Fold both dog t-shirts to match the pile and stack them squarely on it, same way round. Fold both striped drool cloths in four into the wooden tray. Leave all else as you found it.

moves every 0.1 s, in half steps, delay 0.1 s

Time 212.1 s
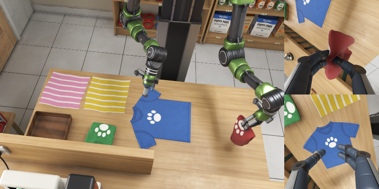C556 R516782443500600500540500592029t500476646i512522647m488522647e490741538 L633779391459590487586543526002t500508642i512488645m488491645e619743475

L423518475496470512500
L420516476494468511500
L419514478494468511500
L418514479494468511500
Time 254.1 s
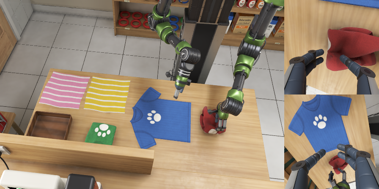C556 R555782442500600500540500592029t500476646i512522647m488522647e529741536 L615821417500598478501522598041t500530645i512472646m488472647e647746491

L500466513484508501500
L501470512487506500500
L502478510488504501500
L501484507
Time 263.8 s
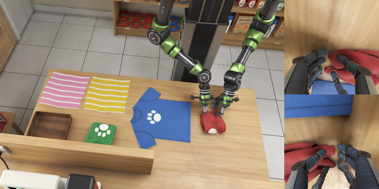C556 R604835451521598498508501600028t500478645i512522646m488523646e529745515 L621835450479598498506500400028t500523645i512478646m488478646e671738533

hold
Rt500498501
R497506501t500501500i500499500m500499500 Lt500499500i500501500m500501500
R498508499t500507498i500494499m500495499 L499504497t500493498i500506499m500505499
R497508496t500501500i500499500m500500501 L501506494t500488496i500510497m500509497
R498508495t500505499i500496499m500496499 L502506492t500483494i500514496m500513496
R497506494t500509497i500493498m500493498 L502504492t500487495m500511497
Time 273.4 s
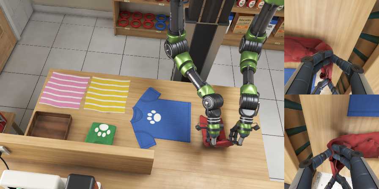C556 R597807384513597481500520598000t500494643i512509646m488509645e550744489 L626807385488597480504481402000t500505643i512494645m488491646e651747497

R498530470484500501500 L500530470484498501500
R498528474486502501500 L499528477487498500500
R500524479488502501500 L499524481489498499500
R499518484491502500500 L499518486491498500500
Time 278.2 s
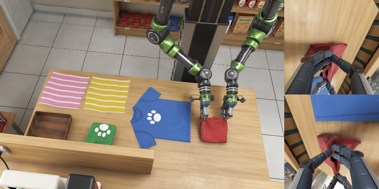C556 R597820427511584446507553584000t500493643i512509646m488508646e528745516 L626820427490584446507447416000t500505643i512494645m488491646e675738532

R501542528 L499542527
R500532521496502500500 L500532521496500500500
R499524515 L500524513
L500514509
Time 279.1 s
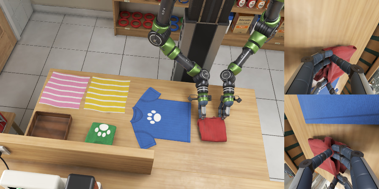C556 R597829433510581443508557582000t500493643i512509646m488508646e529746513 L626828433489582443506443418000t500505643i512494645m488491646e677739527

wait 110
R504500502 L500500500
R506502501
R513504500 L500502500
R516504499 L502504501
R519504499 L502506501
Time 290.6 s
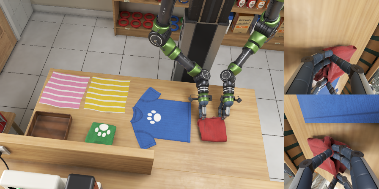C556 R598829433510581443508557582000t500493643i512509646m488508646e530746512 L626829433489582443506443418000t500505643i512494645m488492646e677739527

R516504499
hold
R504500500502500501500 L499500502502500501500
R502498501504500500500t500502499i500497499m500498499 L499498502504500500500t500499500i500501500m500503499
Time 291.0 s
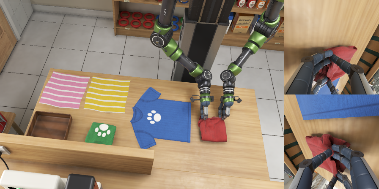C556 R601830433510581443508557582000t500493643i512509646m488508646e532746511 L627829433489582443506443418000t500505643i512494645m488492646e677739527

R501496503507500499500t500496501i500502500m500503500 L499496502507502499500t500505501i500495501m500498500
R500496504512498499500t500491502i500506501m500506501 L501496503512502499500t500510503i500491502m500494501
R498496504513498500500t500491502i500506501m500506501 L500494504513502500500t500509502i500493501m500495501
R498494504513498500500t500491501i500508501m500507501 L500494504513502500500t500510502i500491501m500492501
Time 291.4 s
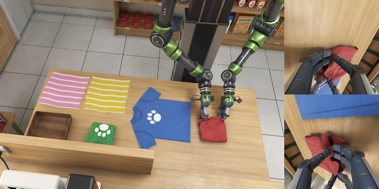C556 R601829433510584446507553584007t500488645i512512646m488512646e532746511 L627829433489584447505447415006t500512645i512489646m488488646e676739528

R498494504513498500500t500495500i500505500 L500494504514502499500t500504500i500496500m500496500
R500492504514498499500t500495500i500505500m500505500 L500492504514502499500t500506500i500494500m500494500
R499492506514498499500i500504500m500504500 L499492506514502499500t500503500m500497500
R500492509514498499500t500497500 L500492509513502500500t500504500i500496500m500496500
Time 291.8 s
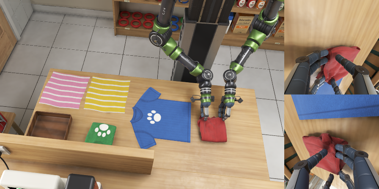C556 R601829433511588453506547588021t500480645i512518646m488518647e531746512 L627828434489588453505453412020t500519646i512482646m488482647e675738531

R500492513513498500500t500498500i500503500m500503500 L501492512513502500500t500503500i500497500m500497500
R502490517513498500500t500498500 L501490516513502500500
R500488522513498500500i500502500m500502500 L500488521513502500500t500502500i500498500m500498500
R500486525513498500500t500499500 L501486523512502499500
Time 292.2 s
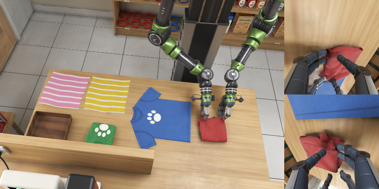C556 R601827435511591459506540591027t500478645i512521647m488521647e529746514 L627827435488591460504460408027t500523646i512479647m488479647e675737533

R499486524513498500500t500499500i500501500m500501500 L501484523512500499500t500501500i500498500m500498500
R499484520513498500500t500499500i500501500m500501500 L502484522513500500500
R499482515513498500500t500498500i500502500m500502500 L501482516513502500500t500502500i500498500m500498500
R496480507514498499500 L503480508515502501500
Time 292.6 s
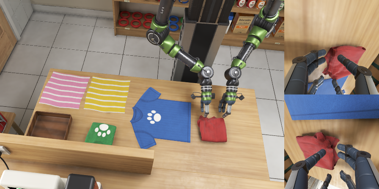C556 R601825439511593466505534594029t500476645i512523647m488523647e527745515 L627825439488593466503466406030t500524646i512477647m488477647e676736535

R496478500516498499500t500497500i500502500m500503500 L501476498516502499500t500502500i500498500m500498500
R493472492518498500500t500498500m500502500 L502472492518502500500
R493468487518498500500t500497500i500503500m500503500 L499468486519502499500t500502500i500497500m500497500
R492464485519498499500i500502500 L498464483519504499500i500498500m500498500
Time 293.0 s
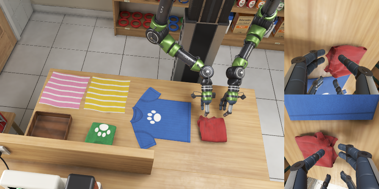C556 R600822439512596474504525597034t500474645i512525647m488525647e527745516 L628822439488596474503475403034t500526646i512475647m488475647e674736538

R493464483519498499500t500498500i500502500m500502500 L497462480519504499500t500503500i500498500m500498500
R491464482519498499500 L499464481518504500500
R493468483516498499500t500499500i500502500m500501500 L500468482516502499500i500499500m500499500
R494474486513498500500i500501500 L500474487513502500500i500499500m500499500
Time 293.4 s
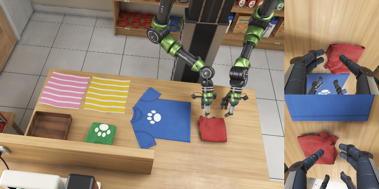C556 R599817437513598484503516599039t500471646i512527647m488527647e528745517 L628816436488598484501484401039t500529646i512473647m488473647e669737537

R497480489 L498482490509502500500
L498488495506502501500
R497494496502500501500
hold
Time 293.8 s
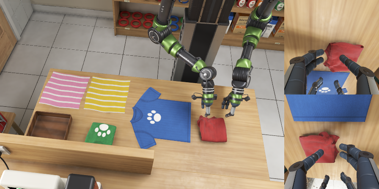C556 R598814435512599489502511599040t500471646i512528647m488528647e530745517 L627814435487599489500489401040t500529646i512472647m488472647e666738536

hold
hold
R500500500503500499500t500499500i500501500m500501500 L500500500503500499500i500499500m500499500
R500500500505500498500t500498500i500502500m500502500 L498502499504500500500t500502500i500498500m500498500
R500502500510498498500 L496504498509500500500
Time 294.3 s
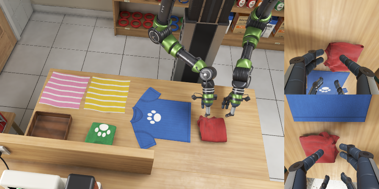C556 R598814435512599490502510599040t500471646i512528647m488528647e530745517 L627813435487599490500490400040t500529646i512472647m488472647e665738535

R501504498512498499500t500497500i500504500m500504500 L494506499511500501500t500503500i500497500m500497500
R503508499516496499500i500503500 L494508499515500501500t500503500i500497500m500497500
R504510497520496497500t500497500i500504500m500504500 L491508500520502501500t500503500i500497500m500497500
R505512496522496496500t500497500 L490510497523502503500t500503500i500497500m500497500
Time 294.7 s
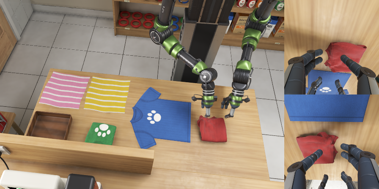C556 R599814435513599497501503600047t500468646i512531647m488532647e532746516 L627814435487599496500496400046t500532646i512469647m488469647e664740533

R503512495524496497500t500496500i500503500m500503500 L488510496523502503500t500503500i500497500m500497500
R503512495524496497500t500496500i500503500m500503500 L490512497523502503500t500504500i500496500m500496500
R505512496522494498500t500496500i500504500m500504500 L489514499524502501500
R504514497520496497500 L490514497521502502500t500503500i500497500m500497500
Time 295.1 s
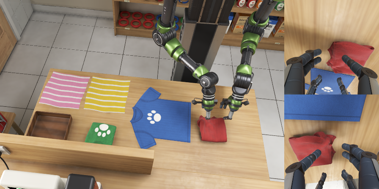C556 R599817434515598509499491600054t500464645i512535647m488535647e536746513 L625816434485599509499509400054t500536646i512465647m488465647e661742528

R504514497517496498500t500498500i500503500m500503500 L491514500520502501500t500503500i500497500m500497500
R503514499514498499500 L492514498515502501500t500502500
R503514499512498499500 L496514500511502501500
R500516500507498499500 L496516500
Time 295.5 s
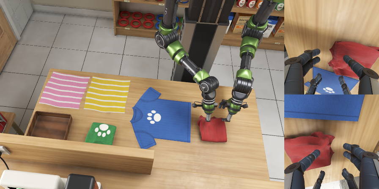C556 R600819434515597519497482598059t500461645i512538647m488538647e539747509 L624819434485597519498519402059t500539646i512463647m488463647e658744522

R499518502 L499518502
R499520502 L499520502
R499522502 L499522502
R499526502 L499526502
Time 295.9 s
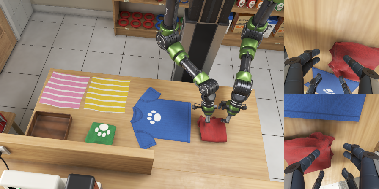C556 R600822434515597521496479598060t500461645i512538647m488538647e540747507 L624821434484597521497521402060t500539646i512462647m488462647e657744520

R499528502 L499528502
R501528503 L499528502
R501528503 L501528503
R499526502 L501528503
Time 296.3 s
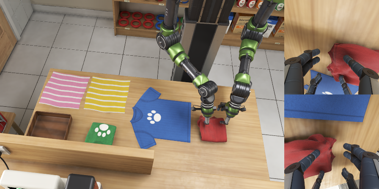C556 R600826434515597521496479598060t500461645i512538647m488538647e541747507 L623826434484597521497520402060t500539646i512462647m488462647e657744519

R499526502 L501526503
R499524502 L499522502
R499520502 L499520502
R499514502 L499514502
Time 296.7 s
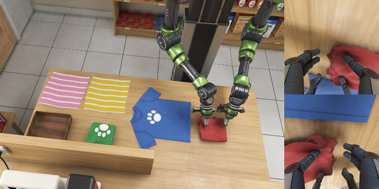C556 R600830434515597521496479598060t500461645i512538647m488538647e542747506 L624830434484597521497520402060t500539646i512462647m488462647e657745518

R499510502 L499510502
hold
hold
Rt500499500
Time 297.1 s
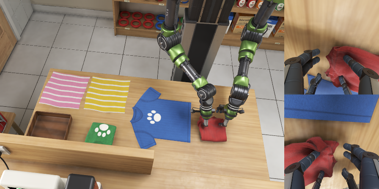C556 R600832434515597521496479598060t500461645i512538647m488538647e542747505 L623831434484597520497520402060t500539646i512462647m488462647e657745517

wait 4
Lt500500499
hold
hold
hold
R499502502 L501504503t500501500
R499506502t500499500 L499506502
Lt500501501
hold
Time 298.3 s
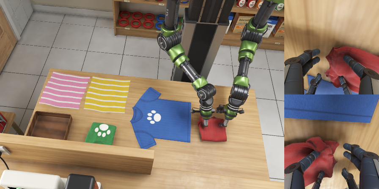C556 R600832434515597521496480598060t500461645i512538647m488538647e542747505 L624832434484597520497520402060t500539645i512462647m488462647e657745517

hold
L501502503
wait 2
B499500500
B498500500
Rt500498501 B496500500
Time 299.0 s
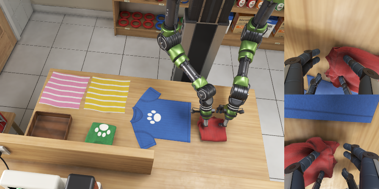C556 R600832434516597521496480598060t500461645i512538647m488538647e542747505 L624832434484597520497520402060t500539645i512462647m488462647e657745518

B495500500
R500502504 L500502504 B493500500
B492500500
Rt500501500 B491500500
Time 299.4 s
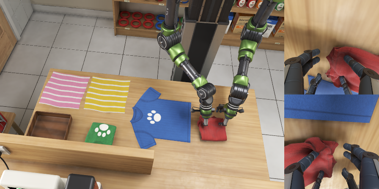C556 R600832435516597520496480598062t500459646i512538647m488538647e542747507 L624832436484597520497520402061t500540646i512462647m488462647e657745519

Lt500499500 B491500500
Rt500502500 B490500500
B490500500
Rt500502500 Lt500499500 B489500500
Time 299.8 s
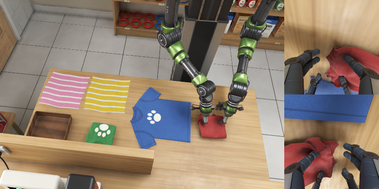C556 R600832439516597520496480598062t500459646i512538647m488538647e543747511 L624832439484597520497519402061t500540645i512462647m488462647e657745523

B489500500
Rt500502500 Lt500498500 B489500500
B489500500
B489501500
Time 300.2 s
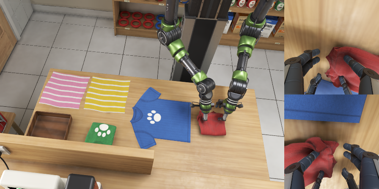C556 R601832444516597520496480598060t500460646i512538647m488538647e543747515 L624832444484597520497520402060t500540645i512462647m488462647e657745528

B489501500
Rt500501500 B490500500
B491499500
B492500500
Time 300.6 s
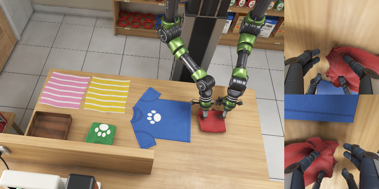C556 R601832448515597520496480598060t500461646i512538647m488538647e543747520 L625832448484597520497520402060t500539645i512462647m488462647e658745532

B493500500
Lt500500501 B494500500
B495500500
B496500500
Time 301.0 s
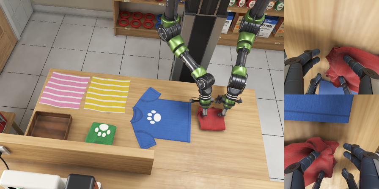C556 R601832451516597520496480598060t500461645i512538647m488538647e543747523 L625832451484597520497520402060t500539645i512462647m488462647e658745535

hold
Lt500499500
B499500500
B498500500
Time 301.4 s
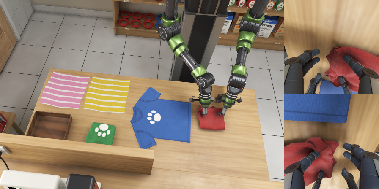C556 R601832452515597520496480598060t500461645i512538647m488538647e543747524 L625832452484597520497519402060t500539646i512462647m488462647e658745536

B497500500
Rt500499500 B495500500
B494500500
B492500500
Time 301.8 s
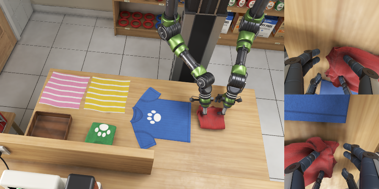C556 R601832453516597520496480598060t500461645i512538647m488538647e543747525 L625832453484597520497520402060t500539646i512462647m488462647e658745537

Lt500499499 B492500500
Rt500501500 B491500500
B491500500
B489500500
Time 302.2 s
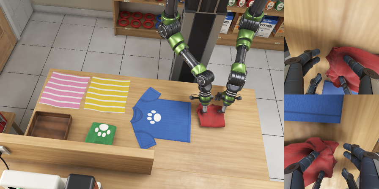C556 R601832456515597520496480598061t500460645i512538647m488538647e544747528 L625832457484597520497520402059t500539645i512462647m488462647e658745540

B489500500
Lt500501501 B489500500
B489500500
B489500500
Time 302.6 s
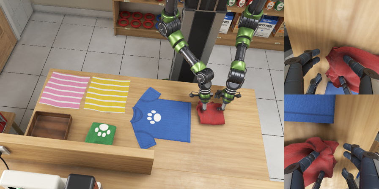C556 R602832461515597520496480598060t500461645i512538647m488538647e544747532 L625832461484597520497520402059t500539645i512462647m488462647e658745545

Rt500501501 B489500500
Lt500499500 B490500500
B490500500
Rt500501500 B491500500
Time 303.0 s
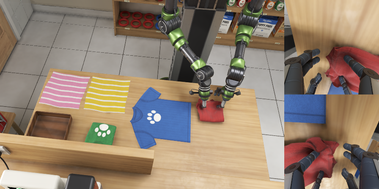C556 R602832465516597520496480598060t500461646i512538647m488538647e544747537 L625832465484597520497520402061t500540646i512462647m488462647e659745549

Lt500499500 B492500500
B493500500
Lt500499500 B494500500
B495500500
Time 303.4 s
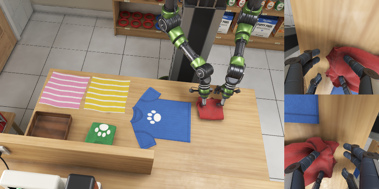C556 R602832469515597520496480598060t500461646i512538647m488538647e544747540 L626832469484597520497520402060t500540645i512462647m488462647e659745552

Lt500499500
hold
B499500500
hold
